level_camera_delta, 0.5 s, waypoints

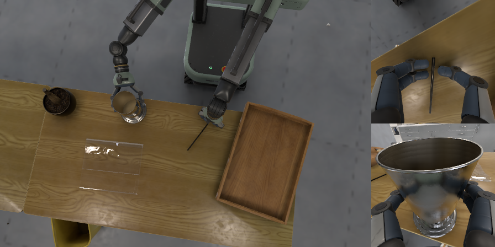R -273 1080 245, 13 34 -93, -99 0 -14, 99, tips 0 -60 146, 12 57 147, -12 56 147. L 90 1170 195, -3 100 -4, 79 0 -61, 15, tips 0 17 128, 12 -15 130, -12 -15 130. Camera 1922, -2 99 15, 100 2 0

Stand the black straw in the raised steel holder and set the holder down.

R500500501500500500494t500504500i500494500m500498500 L499499500500500500487t500493501i500507501m500507501
